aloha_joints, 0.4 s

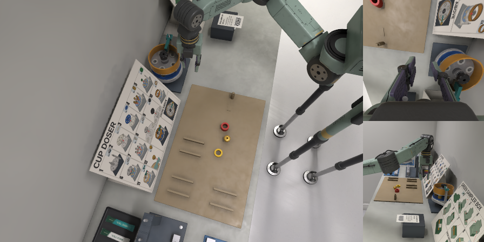R joints 39 108 -75 94 109 -103 -38, 717 97 189, 1 -1 -100, 99 14 1, 38. Torso joints 604. Base. Camera 533 627 961, 17 -35 -92, -95 -30 -7
[0.677, 1.881, -1.303, 1.645, 1.895, -1.801, -0.662, 0.31, 0.604, 0.000, 0.000, 0.000]

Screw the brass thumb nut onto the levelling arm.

[0.595, 1.854, -1.315, 1.891, 1.918, -1.714, -0.410, 0.31, 0.603, 0.000, 0.000, 0.000]
